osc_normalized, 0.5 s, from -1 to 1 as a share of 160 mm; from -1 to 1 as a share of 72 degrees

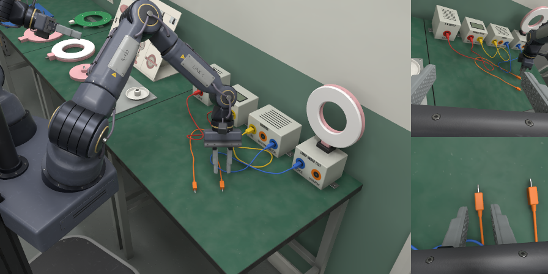R 391 -401 55, -35 -26 -90, -60 80 0, 28. L 371 143 345, 58 -70 -41, -57 -72 40, 110. Base. Camera -419 -875 934, 65 43 -63, 57 -82 2

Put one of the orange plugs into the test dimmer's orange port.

[-0.076, -0.057, -0.207, 0.001, -0.003, -0.004, 0.49, 0.001, -0.002, 0.000, 0.000, 0.000, 0.000, -1.00, 0.000, 0.000, 0.000]
